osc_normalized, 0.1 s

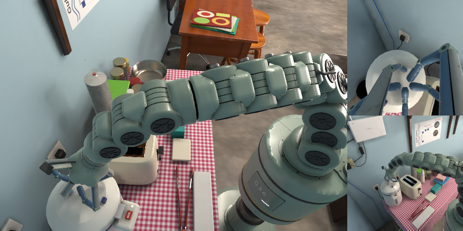R 675 -284 287, 46 -21 -86, -82 -47 -33, 9, tips 0 0 191, 15 -5 133, 9 13 133, -9 13 133, -15 -5 133. Camera 588 46 918, -37 -50 -78, -83 55 4

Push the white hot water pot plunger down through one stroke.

[0.000, -0.001, 0.000, 0.000, 0.000, 0.000, 0.90, 0.000, 0.000, 0.000, 0.000, 0.000, 0.000, 0.000, 0.000, 0.000, 0.000, 0.000, 0.000, 0.000, 0.000, 0.000]
